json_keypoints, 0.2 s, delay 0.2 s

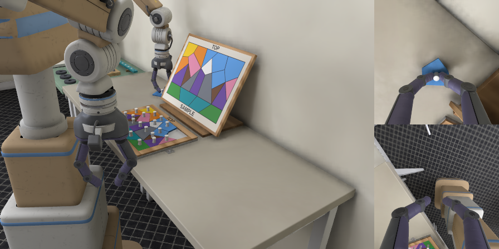R 237 -341 156, 0 0 -100, -100 0 0, 23, tips 0 -20 146, 0 20 146. L 340 484 23, 0 0 -100, 92 -40 0, 6, tips 0 11 146, 0 -12 147. Base. Camera 343 -848 528, 7 89 -45, 100 -7 2
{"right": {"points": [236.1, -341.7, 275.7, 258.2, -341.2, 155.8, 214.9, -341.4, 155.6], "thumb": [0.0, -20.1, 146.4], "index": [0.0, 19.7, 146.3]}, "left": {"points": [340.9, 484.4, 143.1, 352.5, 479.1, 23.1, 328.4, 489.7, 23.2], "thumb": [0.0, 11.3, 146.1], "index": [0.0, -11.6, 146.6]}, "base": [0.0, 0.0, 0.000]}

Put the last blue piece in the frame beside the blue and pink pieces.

{"right": {"thumb": [0.0, -20.3, 146.4], "index": [0.0, 19.8, 146.3]}, "left": {"points": [340.1, 485.0, 152.4, 348.9, 481.0, 32.4, 330.6, 489.1, 32.4], "thumb": [0.0, 8.4, 144.8], "index": [0.0, -6.8, 144.5]}}
